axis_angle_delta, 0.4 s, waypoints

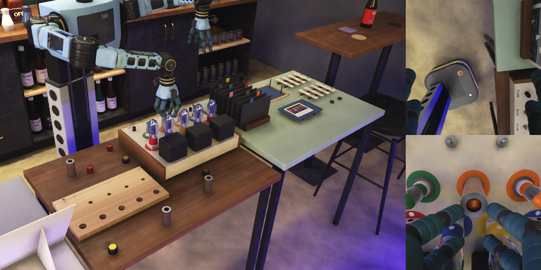R 518 -13 156, 5 -1 -100, 25 97 1, 22, tips 18 -17 131, 19 21 134, -19 18 131, -19 -18 131. L 373 399 304, 0 0 -100, 93 -37 0, 112, tips 19 66 131, 19 -66 131, -19 -66 131, -19 66 131. Base. Camera 1388 -1095 952, -45 71 -54, 82 57 7

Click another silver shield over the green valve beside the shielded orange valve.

right position: -0.1 0.0 0.7; rotation: -0.73 -0.68 -0.01 0.9; gripper: 2.0; thumb: 0.0 -0.1 0.0; index: 0.0 -0.3 -0.3; middle: 0.0 0.0 0.0; ring: 0.0 0.0 0.0
left position: -0.1 0.1 0.0
base: 0.0 0.0 0.0
